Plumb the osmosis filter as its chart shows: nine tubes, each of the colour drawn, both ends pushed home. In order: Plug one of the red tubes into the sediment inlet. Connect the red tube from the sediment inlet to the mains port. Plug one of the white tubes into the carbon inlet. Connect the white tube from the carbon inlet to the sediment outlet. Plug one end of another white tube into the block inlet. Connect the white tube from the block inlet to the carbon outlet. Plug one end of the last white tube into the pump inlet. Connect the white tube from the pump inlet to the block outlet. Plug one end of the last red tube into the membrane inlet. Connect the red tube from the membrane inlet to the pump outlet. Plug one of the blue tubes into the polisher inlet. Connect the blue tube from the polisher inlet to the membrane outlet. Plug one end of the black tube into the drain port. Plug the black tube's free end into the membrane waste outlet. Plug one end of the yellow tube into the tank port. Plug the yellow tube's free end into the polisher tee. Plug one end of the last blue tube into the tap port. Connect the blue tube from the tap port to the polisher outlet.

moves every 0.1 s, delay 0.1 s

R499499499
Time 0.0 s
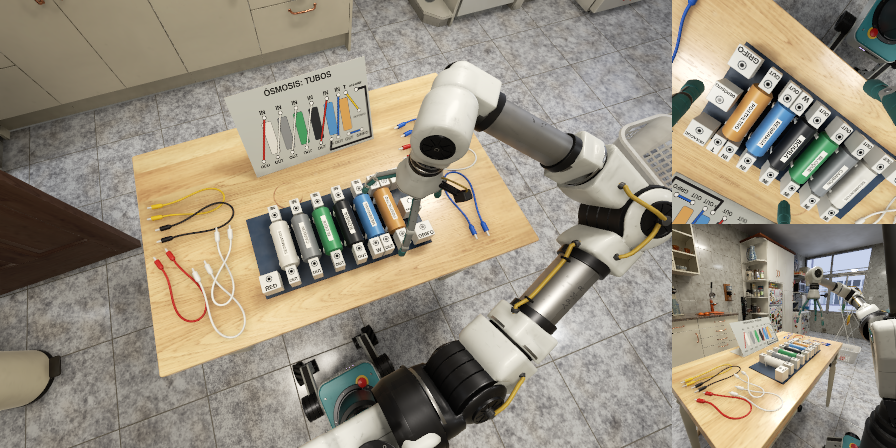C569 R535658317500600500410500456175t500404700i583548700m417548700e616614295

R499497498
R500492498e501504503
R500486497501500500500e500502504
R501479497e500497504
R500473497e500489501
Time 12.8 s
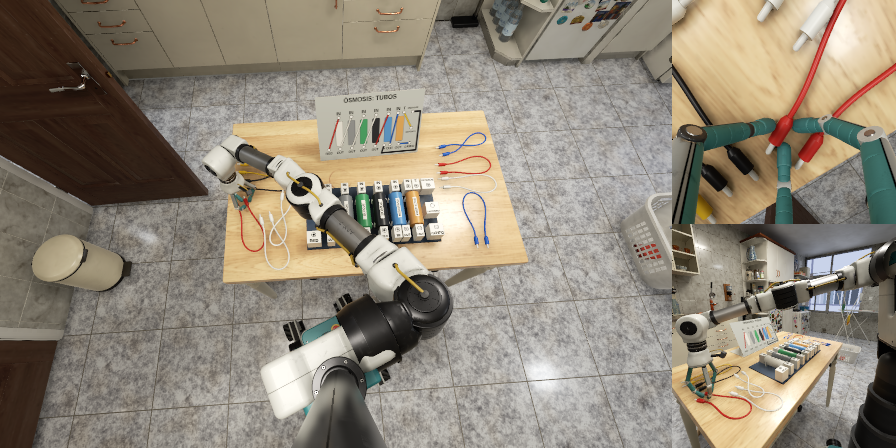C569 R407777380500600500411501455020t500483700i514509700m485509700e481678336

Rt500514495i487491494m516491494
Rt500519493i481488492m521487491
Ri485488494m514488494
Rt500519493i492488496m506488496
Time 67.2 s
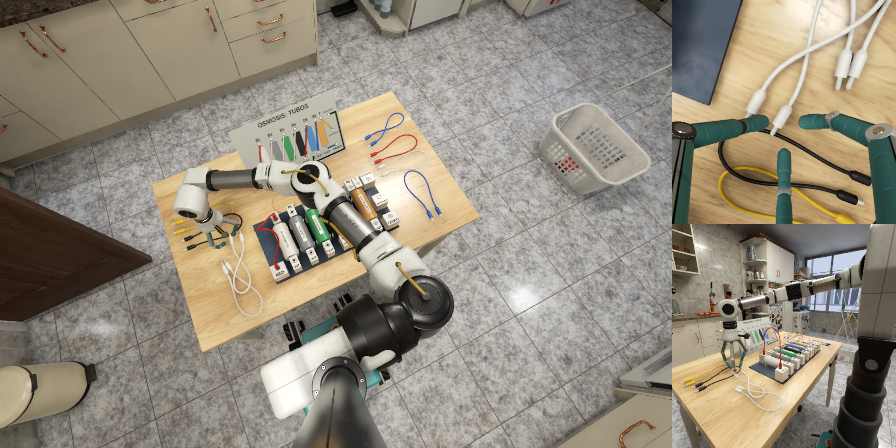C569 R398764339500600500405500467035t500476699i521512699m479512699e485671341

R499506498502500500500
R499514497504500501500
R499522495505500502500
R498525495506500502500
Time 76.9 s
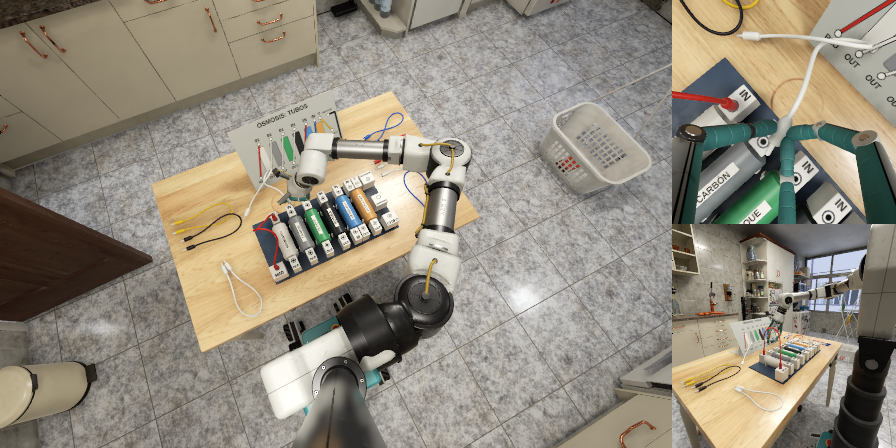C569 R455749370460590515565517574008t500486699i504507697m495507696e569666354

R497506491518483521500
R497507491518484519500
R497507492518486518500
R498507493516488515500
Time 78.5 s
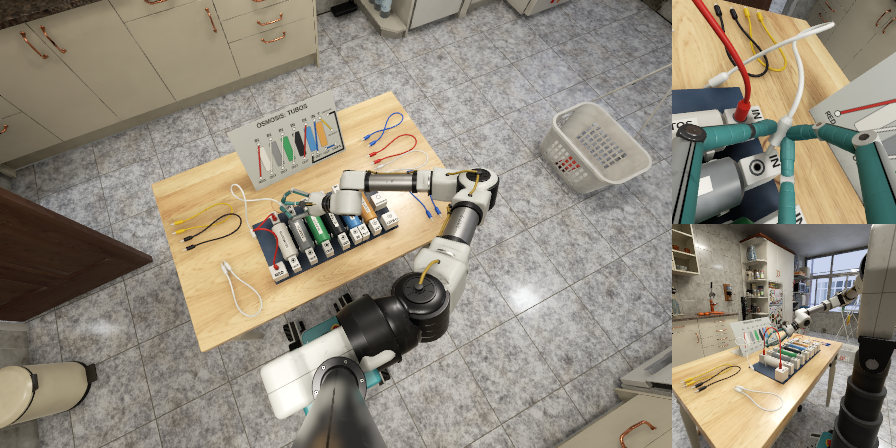C569 R450753366420555525530500595008t500486699i504507697m496507696e590679340

R511508493503500509500t500520493i483486491m517485491
R513511492503500510500i483486490
R510511494503500508500m517486491
R504509497
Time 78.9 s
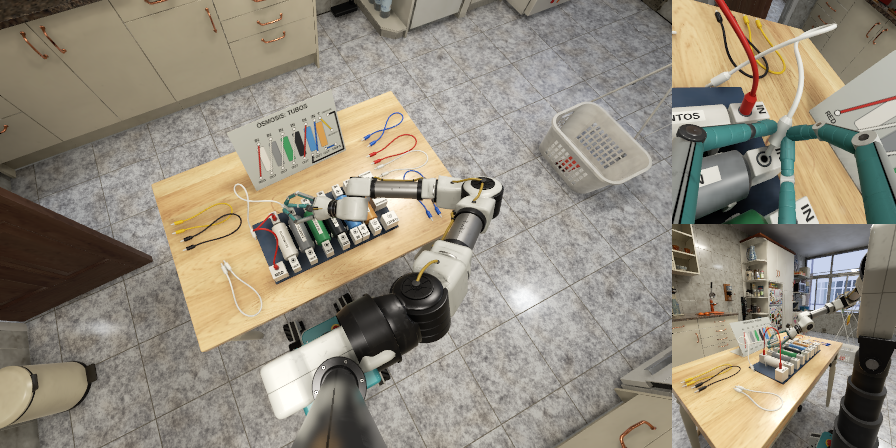C569 R453755365416547526530500595007t500486699i504507697m496507696e593683336

R500509499
R499505499t500520492
R501503499
R504501498500500498500m516486491
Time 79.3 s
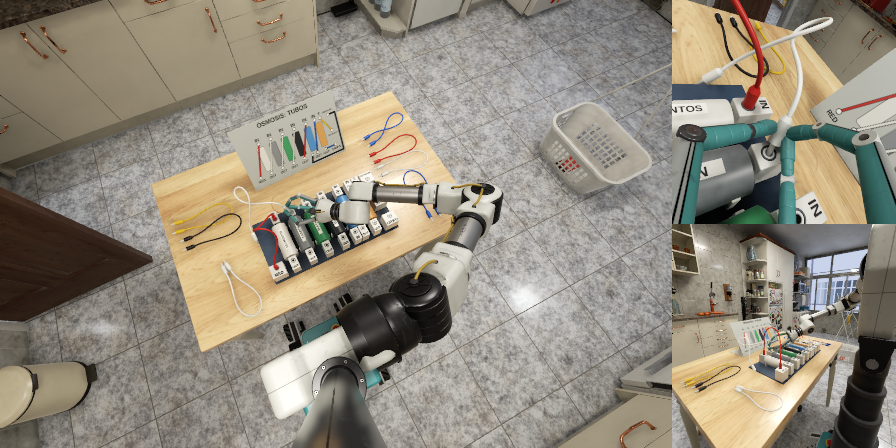C569 R453758365414544527530500595007t500486698i504507697m496507696e595686334

R506501498499500496500
R508500498499500495500t500520493
R510500498498500495500t500521492
R510501497
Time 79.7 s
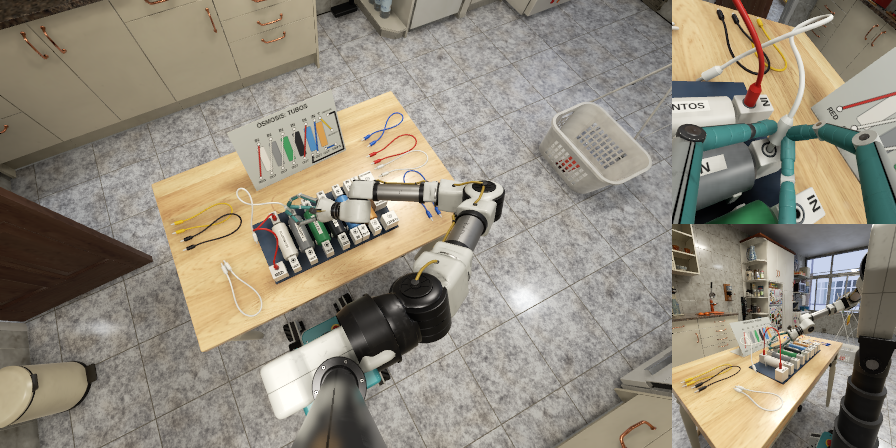C569 R455758365416547526530500595007t500486698i504507697m496507696e595684335

R508501498499501497500t500520493i482486491m516486491
Ri481489492m518490492
R500499497500500499500t500493504i505503504m494503504
Rt500496504i502502504m497502504
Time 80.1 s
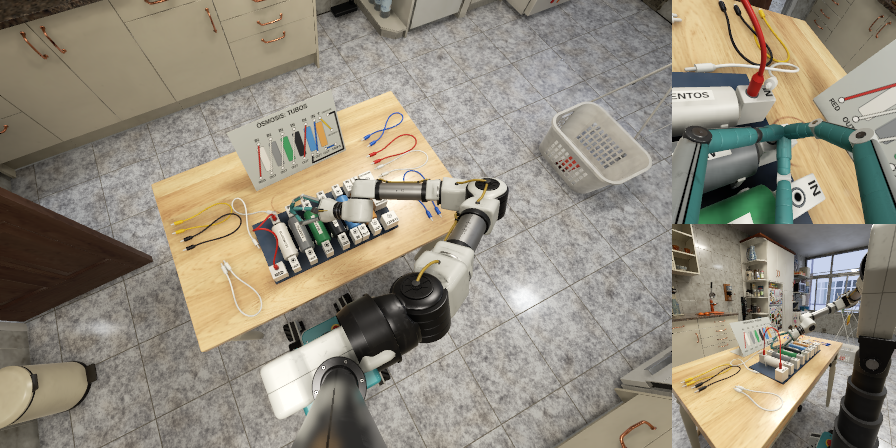C569 R457759364418550526531500595000t500495696i504502696m496502696e596682335

Rt500498503i501501503m498501503
Rt500503501i497499501m502499501
Rt500505500i496497500m504498500
Rt500505500m504498500
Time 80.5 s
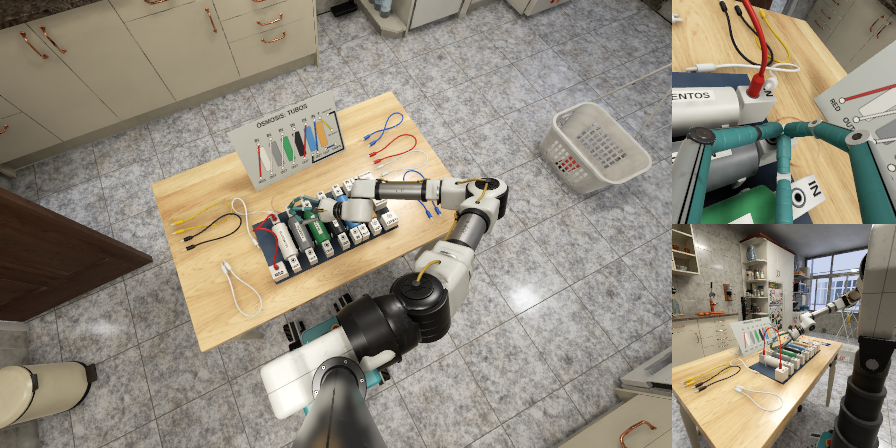C569 R457759364417550526530500595001t500492700i505503700m494503699e596681335

R500496498t500504499i495497498m504498499
R502489498t500505498i492495497m507496498
R504479497t500505498m507496497
R504466497t500505498
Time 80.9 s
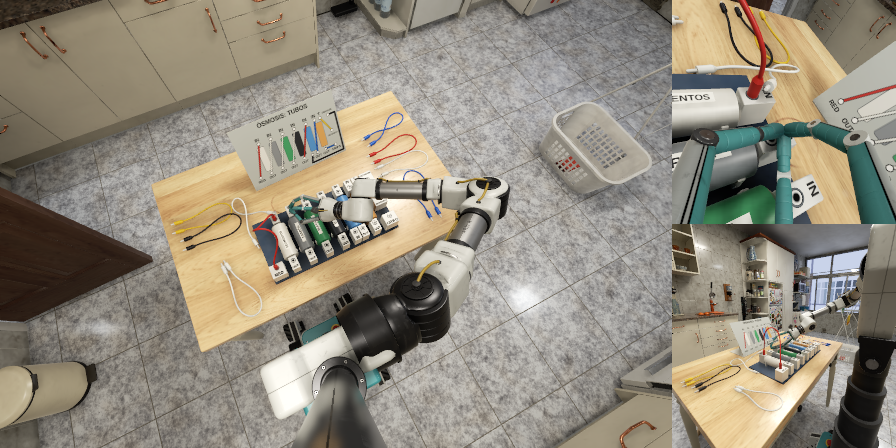C569 R458757364417550526530500595000t500494700i505503700m495503700e596681335

R503454497
R501442497500500499500
R497433498500501498500
R491427499499501497500
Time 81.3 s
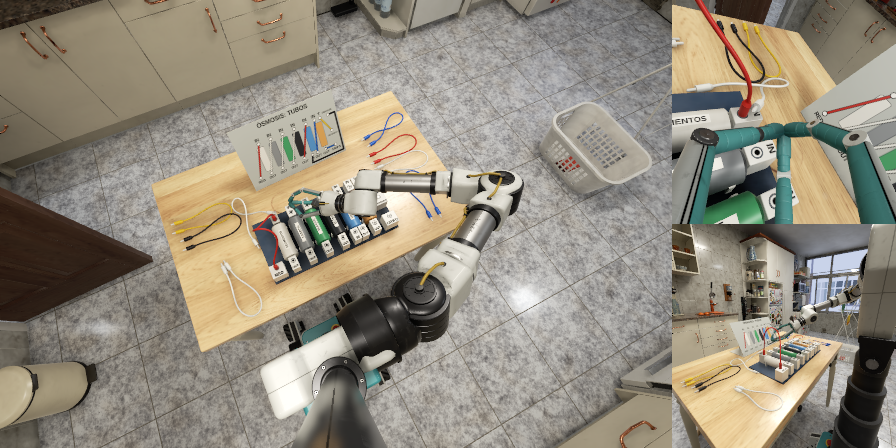C569 R459741364418551526530500595000t500494700i504503700m495503700e600672335

R484424500499501495500e496468509
R475425502498501493500e483470518
R465430504498502490500e468473528
R454440507497503488500e447476537
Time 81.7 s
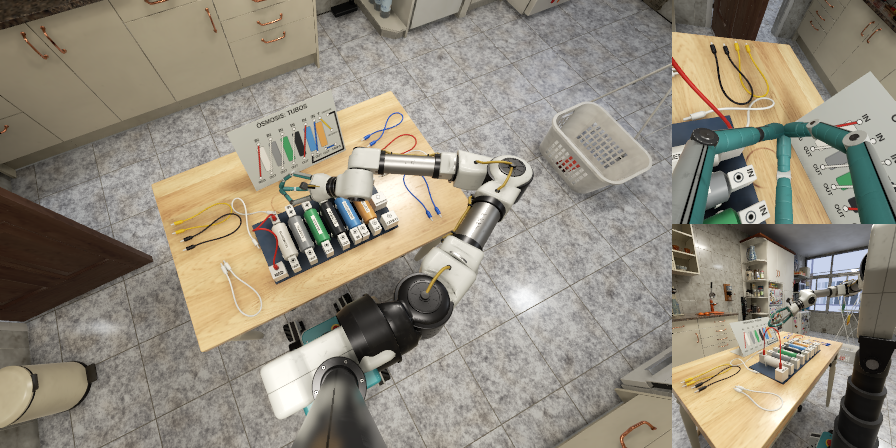C569 R454717365422556527532500595000t500494700i504503700m495503700e598662338

R443451510497504486500e429474543
R433465512496505484500
R427479513496506482500
R424493514496506481500i493496497m506497497
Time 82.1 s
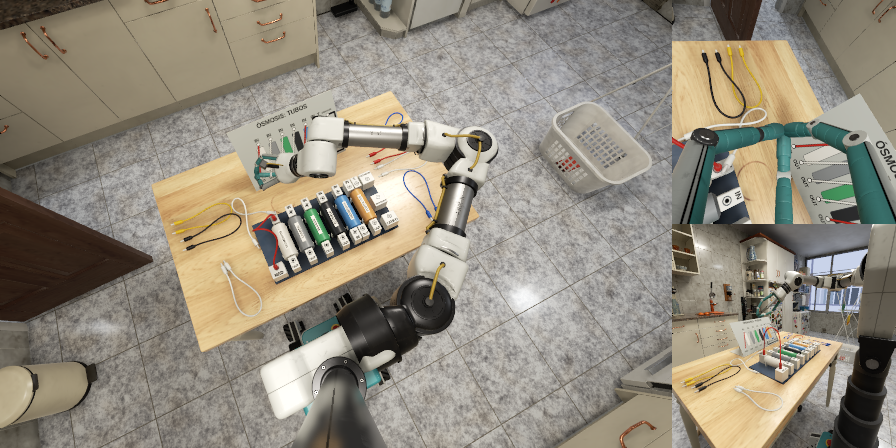C569 R436703369433569527536498593000t500494700i504503700m495503700e576653352

R426508513497506482500
R433524512497505484500
R442539510498505486500t500504498
R454553509498504488500
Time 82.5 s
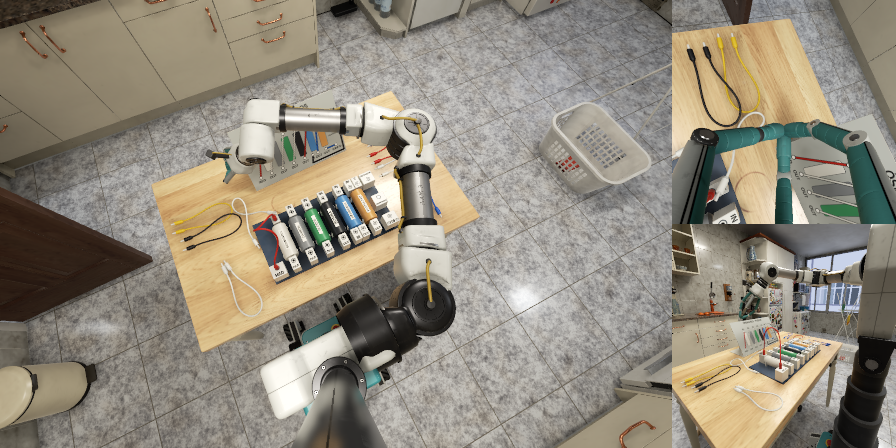C569 R412709375453584527541494591000t500494699i504503700m495503699e535648360

R465563506499503490500e445522494
R475571504499502493500e458528493
R482574503500502495500e467533492
R488576502500502496500
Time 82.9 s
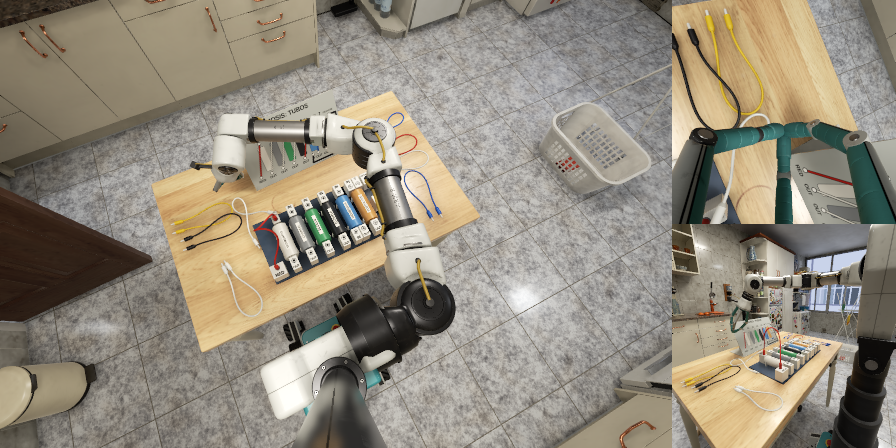C569 R403729377462589526543492590000t500494699i504503700m495503699e521653358

R491574500
R494568499
R496557499m505497498
R498543499
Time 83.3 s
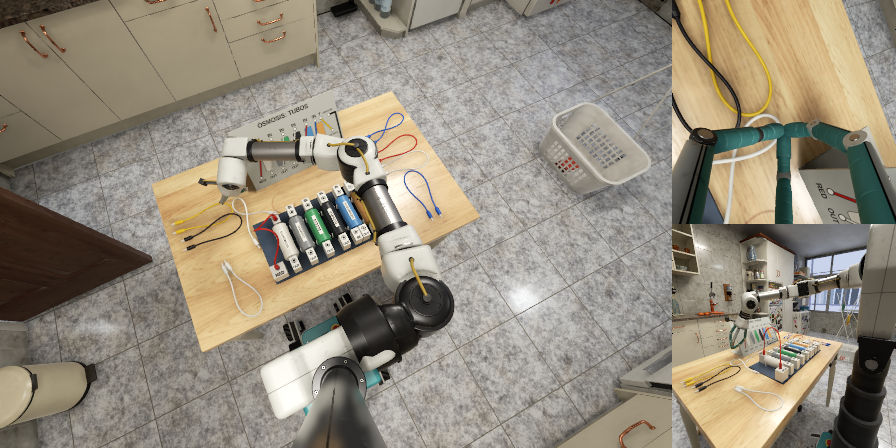C569 R401754378465590527544491589000t500494699i504503700m495503699e513666355

R499529499
R500515499
hold
hold
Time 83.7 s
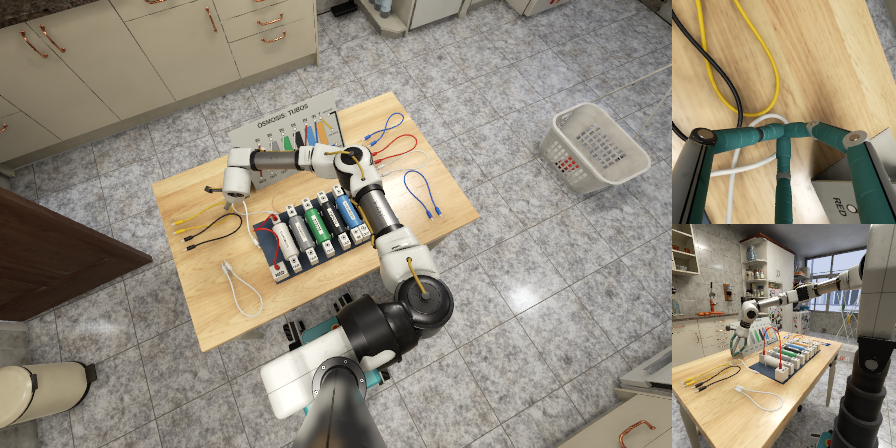C569 R400764378465590527544491589000t500494699i504503700m495503699e511672353

R500499498500500499500
hold
hold
R499507499
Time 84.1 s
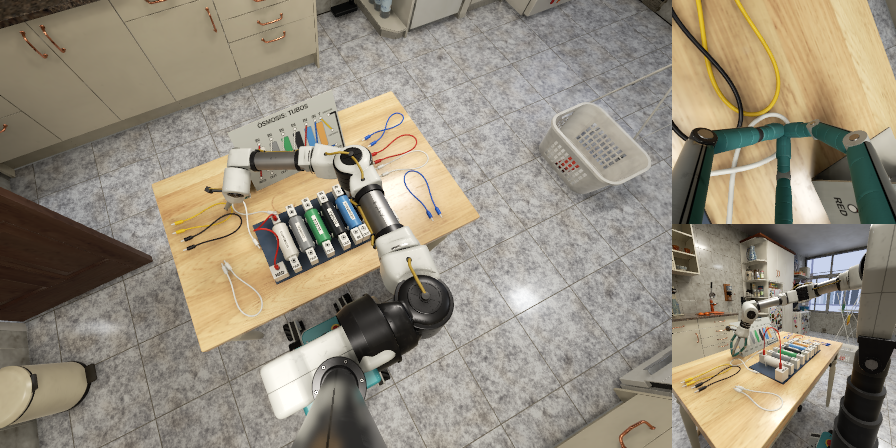C569 R400764378465590527544490589000t500494699i504503700m495503699e511673353

R499517499
R499526499
R499528499
R499524501i494497497
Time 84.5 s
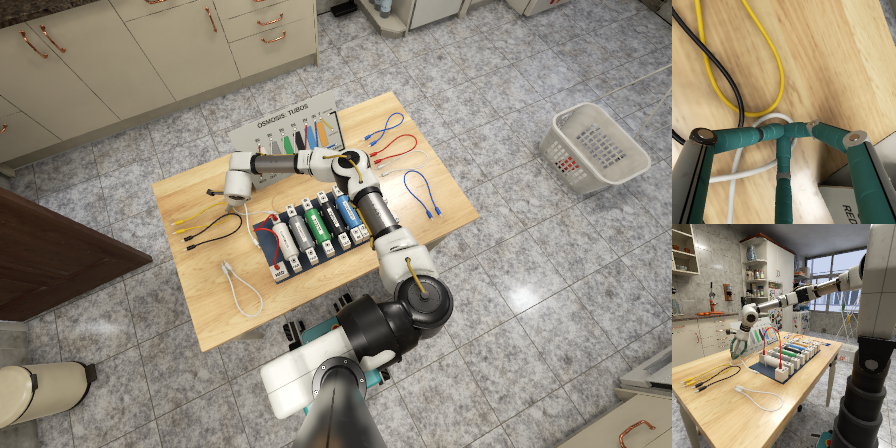C569 R400771378466590527544490589000t500494699i504503700m495503699e509676352

R497518503
R493510509t500508497i489494495m510494496
R488505515t500516494i479488490m520489491
R485501520t500522490i471483484m528484485
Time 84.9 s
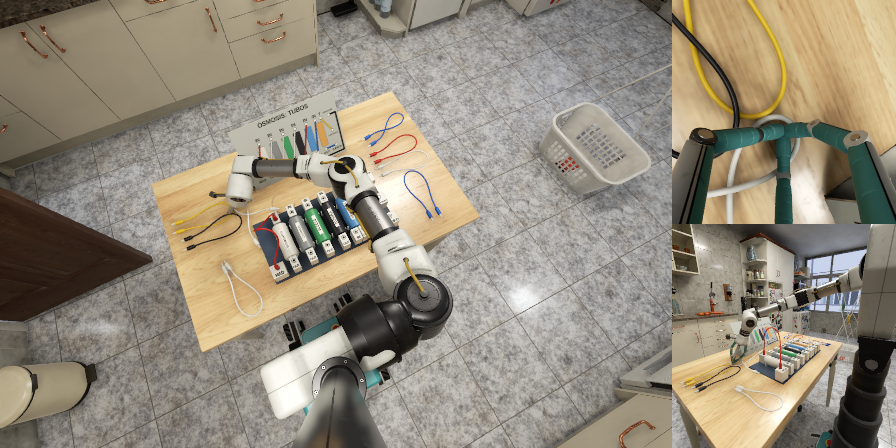C569 R399776380466590527544490589000t500495699i504503700m495502699e507679350

R484500522
R483499523
R482499523t500521491
R482499524
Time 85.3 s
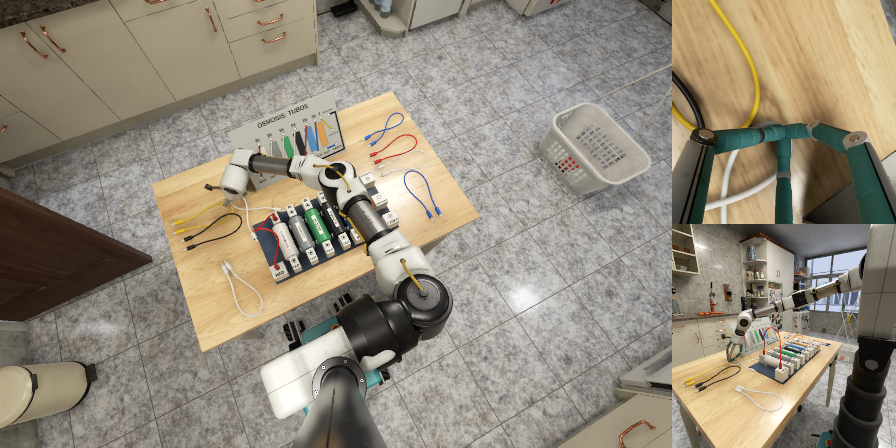C569 R393777388466590526544491589000t500496698i503503699m496502699e501681347

R483498522
R486498519
R489498515
R493499508
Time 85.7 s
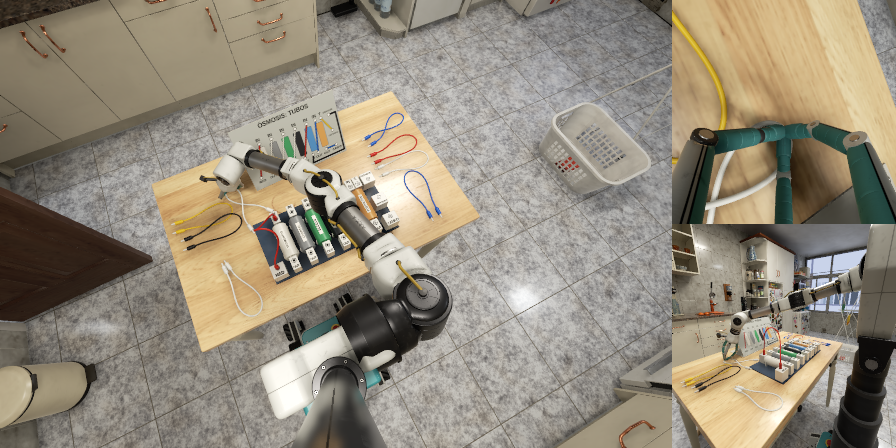C569 R388777395466590526544491589000t500496698i503503699m495502699e492683342

hold
hold
hold
hold
hold
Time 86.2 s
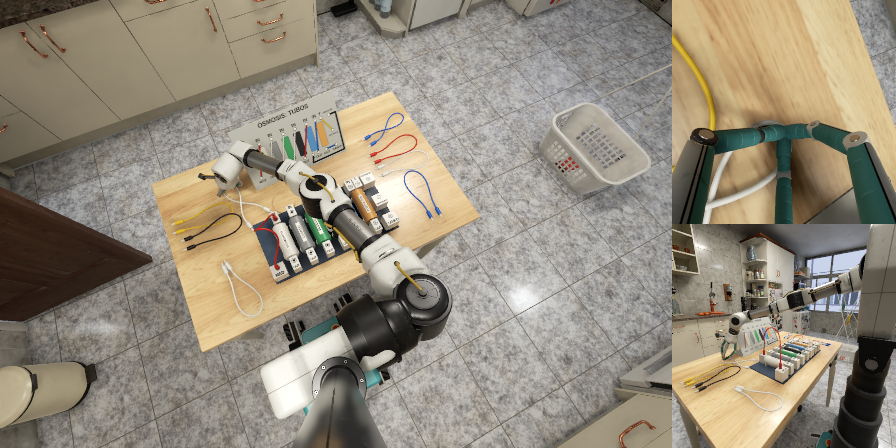C569 R387777397466590527544491589000t500496698i503503699m496502699e488683339

hold
hold
R500498498
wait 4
R502492496
R504486494t500520492i473483485
R508477491500500499500t500511495i483489490m517490491
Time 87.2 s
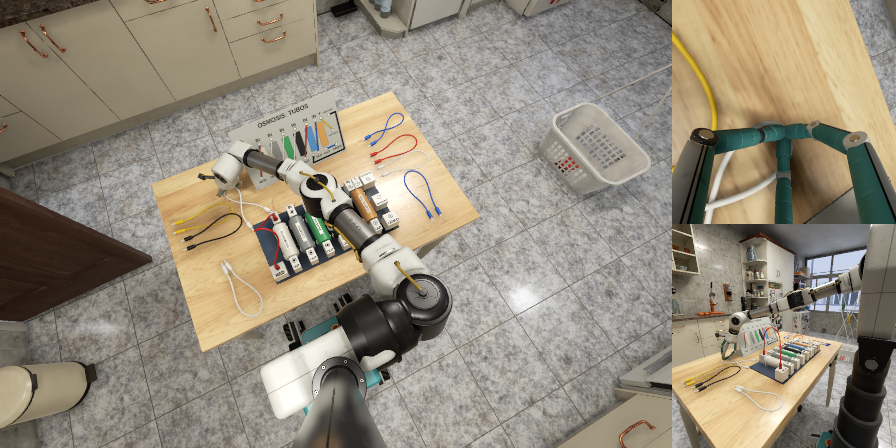C569 R387776397466590527544490589000t500496698i503503699m495502699e489683339

R513473488498500498500t500493499i503500497m498501497
R522472484496501495500t500480501i517508500m485510500
R532475479493502493500t500480502i518510501m483511501
R544481475491502489500t500486502
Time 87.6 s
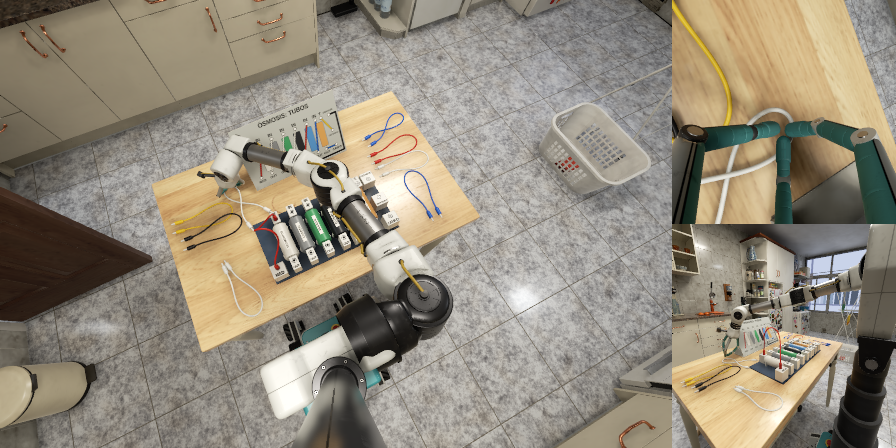C569 R392768393468592525544491589016t500483698i512506698m488507698e496678346

R554487471489502487500m494503501
R561494469487502485500
R563497468487503484500t500501500
R558499470488503485500m501500500
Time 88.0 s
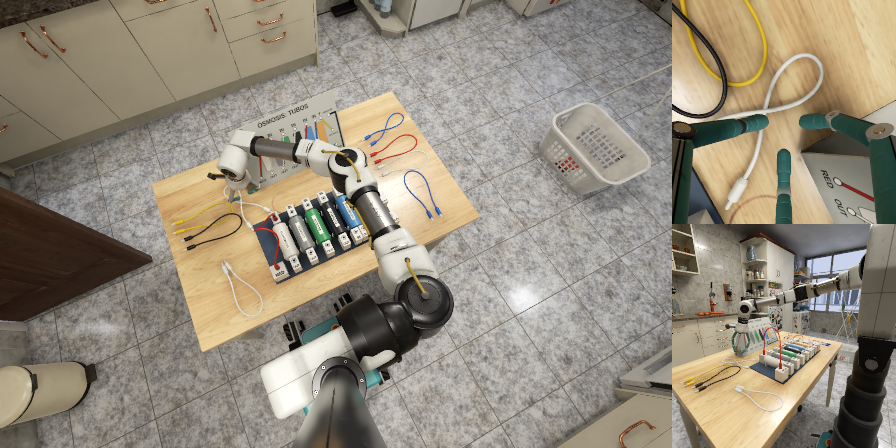C569 R411764383482597514546496589037t500475700i521512700m478512700e507673352

R550499474489503486500
R538499480491502489500
R526499485493501492500
R515499491496501495500
